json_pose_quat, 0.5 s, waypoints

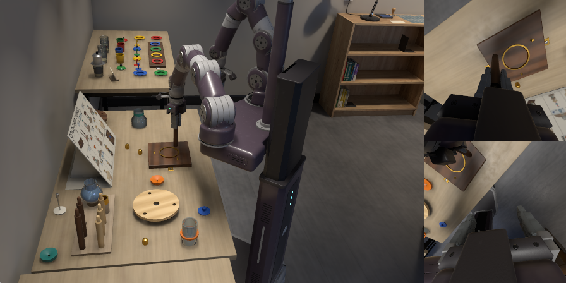R 288 -211 292, 0 0 -100, 5 -100 0, 94. L 445 -122 139, 1 0 -100, -3 100 0, 21. Base. Camera -521 1299 1103, 40 -75 -52, -86 -50 6
{"right": {"position": [0.288, -0.211, 0.292], "rotation": [0.000, -1.000, -0.025, 0.000], "gripper": 0.094}, "left": {"position": [0.445, -0.122, 0.139], "rotation": [0.003, -0.017, 1.000, 0.002], "gripper": 0.021}, "base": [0.000, 0.000, 0.000]}

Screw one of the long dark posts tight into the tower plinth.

{"right": {"position": [0.289, -0.212, 0.292]}, "left": {"position": [0.446, -0.123, 0.139], "rotation": [0.001, 0.233, 0.972, 0.001], "gripper": 0.000}}
